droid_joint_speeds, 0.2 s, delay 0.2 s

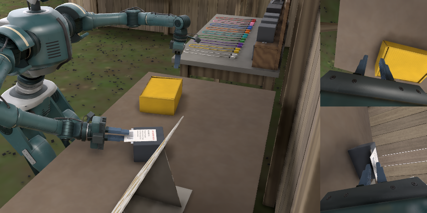R joints 72 68 -118 116 -58 -44 43, 503 -234 75, 92 36 -14, 12 5 99, 16. L joints 86 49 -80 73 88 -99 30, 533 349 138, -8 -2 -100, 11 -99 1, 34. Torso joints 357. Base. Camera 934 -1188 747, -27 84 -47, 95 31 1

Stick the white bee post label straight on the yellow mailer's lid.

[0.00, 0.00, 0.00, 0.00, 0.00, 0.00, 0.00, 1.00, 0.00, 0.00, 0.00, -0.01, 0.00, 0.00, 0.00, 0.69, 0.000, 0.000, 0.000, 0.00]
